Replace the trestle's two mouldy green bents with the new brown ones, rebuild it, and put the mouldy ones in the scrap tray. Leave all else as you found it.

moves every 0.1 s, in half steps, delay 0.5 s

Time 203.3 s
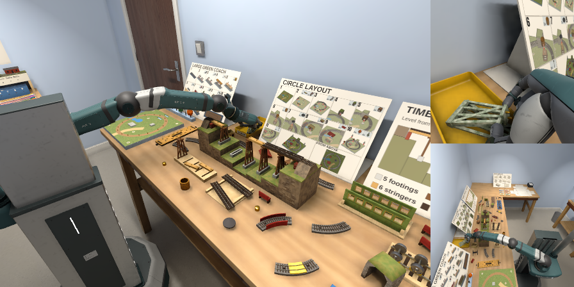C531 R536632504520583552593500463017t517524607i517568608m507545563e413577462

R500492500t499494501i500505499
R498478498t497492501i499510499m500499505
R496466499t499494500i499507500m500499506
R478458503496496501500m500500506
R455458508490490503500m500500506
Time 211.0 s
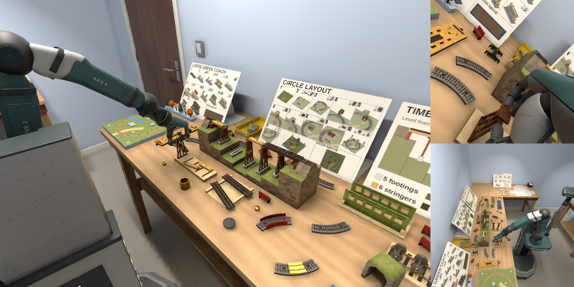C531 R456621458499600501578500563018t517523606i518568607m506544571e382517390

R500474500m500500497
R500464502
R509456507502500498500
R520454514m500501498
R531454524503500496500
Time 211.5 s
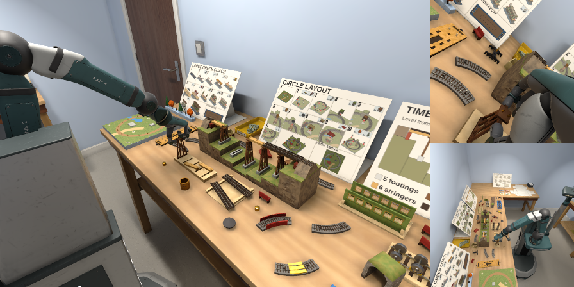C531 R456619458499600501578500563017t517524606i517568608m507544566e381517389

R538454529505500493500
R536466528505500493500
R529478520503500496500
R516490512
hold
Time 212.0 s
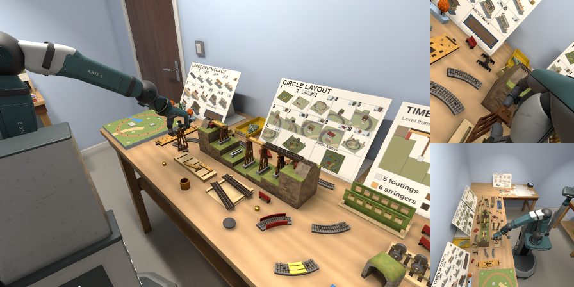C531 R460608461501600502577498563017t517524606i517568608m507545563e379517388

hold
hold
B496500500
B486500500
B472500500
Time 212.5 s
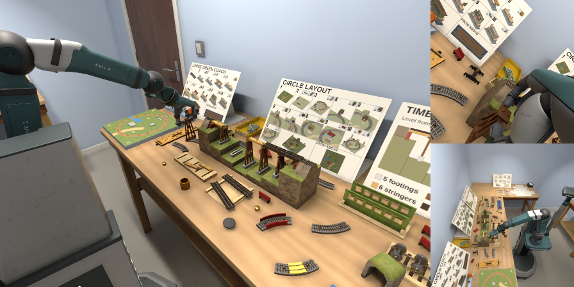C531 R466603466504600505577494563017t517524606i517568608m507545563e382517390

B459500500
B448500500
B441500500
B439500500
B441500499
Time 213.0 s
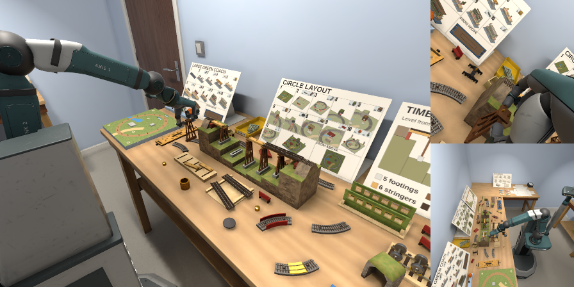C531 R470603459505600505577493563017t517524606i517568608m507545563e385517385

B447500499
B457500500
B470500500
B484500500
hold
